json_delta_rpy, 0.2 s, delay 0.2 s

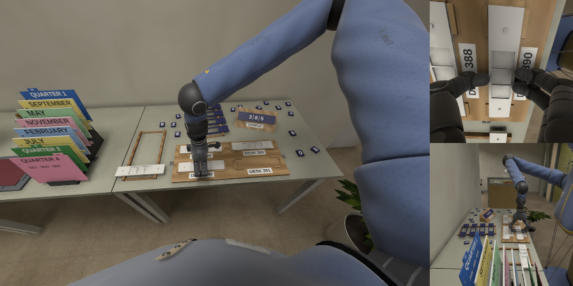R 487 65 20, -1 1 -100, -100 -8 0, 40, tips 0 -32 159, 15 31 160, -15 31 160. Base. Head 1 50. Camera 133 -2 606, 64 1 -76, 1 -100 0

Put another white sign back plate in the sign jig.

{"arm": {"position": {"x": -0.1, "y": 0.1, "z": 2.4}, "grip": 0.29, "thumb": {"thumb_x": 0.0, "thumb_y": -4.1, "thumb_z": 1.0}, "index": {"index_x": 0.0, "index_y": 4.4, "index_z": 0.5}, "middle": {"middle_x": 0.0, "middle_y": 4.0, "middle_z": 0.1}}}
